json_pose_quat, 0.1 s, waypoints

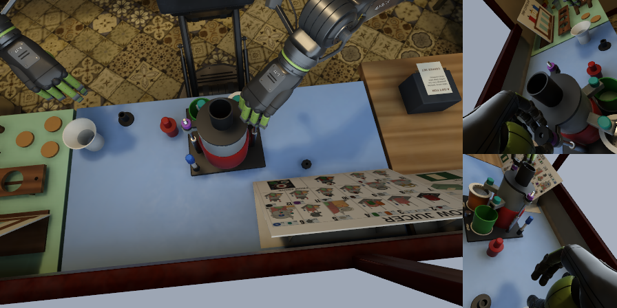R 361 -340 1012, 1 1 -100, 76 64 1, 21, tips 15 29 124, 24 65 125, 6 65 125, -10 40 66, -21 39 59. L 478 82 1022, 1 2 -100, -46 89 2, 23, tips 15 -27 124, 21 -65 125, 4 -64 126, -13 -58 122, -28 -61 109. Base. Camera 722 1 1513, -29 2 -96, 13 99 -2
{"right": {"position": [0.361, -0.340, 1.012], "rotation": [0.001, 0.421, 0.907, 0.004], "gripper": 0.021, "thumb": [0.015, 0.029, 0.124], "index": [0.024, 0.065, 0.125], "middle": [0.006, 0.065, 0.125], "ring": [-0.010, 0.040, 0.066], "little": [-0.021, 0.039, 0.059]}, "left": {"position": [0.478, 0.082, 1.022], "rotation": [0.009, -0.238, 0.971, 0.010], "gripper": 0.023, "thumb": [0.015, -0.027, 0.124], "index": [0.021, -0.065, 0.125], "middle": [0.004, -0.064, 0.126], "ring": [-0.013, -0.058, 0.122], "little": [-0.028, -0.061, 0.109]}, "base": [0.000, 0.000, 0.000]}

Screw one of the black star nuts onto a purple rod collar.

{"right": {"gripper": 0.022, "index": [0.024, 0.065, 0.126], "middle": [0.006, 0.064, 0.126]}, "left": {"position": [0.477, 0.083, 1.030], "rotation": [0.011, -0.232, 0.973, 0.010], "gripper": 0.031, "thumb": [0.015, -0.021, 0.124], "index": [0.021, -0.071, 0.125], "middle": [0.004, -0.070, 0.126], "ring": [-0.013, -0.064, 0.122], "little": [-0.028, -0.067, 0.109]}}
